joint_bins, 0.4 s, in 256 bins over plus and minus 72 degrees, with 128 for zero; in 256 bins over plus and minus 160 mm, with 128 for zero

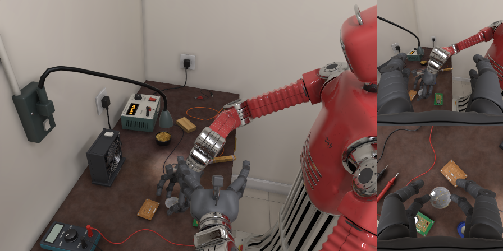R joints 64 -1 -69 91 -144 84 -52, 532 172 829, 41 33 -85, 63 -78 0, 62, tips 18 -39 147, 18 39 146, -18 30 147, -18 -30 147. L joints 27 33 24 116 -60 94 -124, 414 255 1091, 14 -99 -10, -99 -14 1, 126, tips 18 74 147, 18 -74 147, -18 -74 147, -18 74 147. Torso joints 356. Camera 411 706 1553, 12 -78 -61, -98 -19 6

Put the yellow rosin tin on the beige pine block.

124 153 134 155 134 133 128 127 128 128 128 128 128 128 128 128 128 128 128 128 128 128 128 128 128 128 128 255 128 128 128 128 128 128 128 128 128 128 128 128 128
